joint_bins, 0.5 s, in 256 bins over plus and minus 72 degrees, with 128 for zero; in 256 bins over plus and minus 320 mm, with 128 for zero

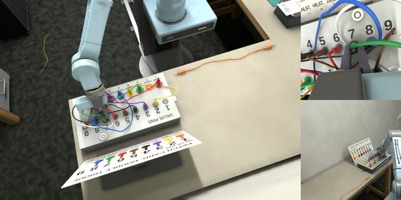R joints 52 45 5 86 37 37 -92, 559 -440 88, 59 -2 -80, -4 -100 -1, 13. Torso joints 453. Camera 871 -313 780, -42 7 -91, 30 95 -7

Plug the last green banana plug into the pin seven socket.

129 126 129 129 128 128 127 0 128
